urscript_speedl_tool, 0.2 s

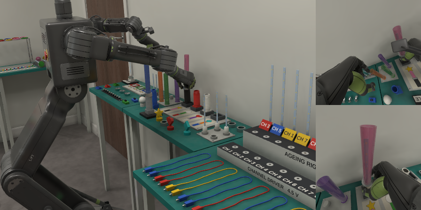R 117 492 1806, 4 82 57, 100 0 -8, 19, tips 14 24 124, 15 72 125, 6 43 71, -9 40 63, -21 39 57. L -42 368 1877, 0 100 -1, -71 -1 -70, 20, tips 15 -22 124, 15 -72 125, 6 -43 74, -10 -40 66, -21 -39 59. Base. Camera 1352, -2 31 95, 100 6 0

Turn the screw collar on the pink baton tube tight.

speedl(in_tool([-0.005, 0.007, 0.001, 0.78, -0.01, -1.09]), a=5) # right
rq_move(198) # right
set_thumb([0.000, -0.006, 0.000]) # right
set_index([0.000, 0.006, 0.000]) # right
set_middle([0.000, 0.000, 0.000]) # right
set_ring([0.000, 0.000, 0.000]) # right
set_little([0.000, 0.000, 0.000]) # right
speedl(in_tool([0.005, 0.001, -0.001, 0.00, 0.00, 0.00]), a=5) # left
rq_move(199) # left
set_thumb([0.000, 0.000, 0.000]) # left
set_index([0.000, 0.000, 0.000]) # left
set_middle([0.000, 0.000, 0.000]) # left
set_ring([0.000, 0.000, 0.000]) # left
set_little([0.000, 0.000, 0.000]) # left
set_base([0.000, 0.000, 0.00])
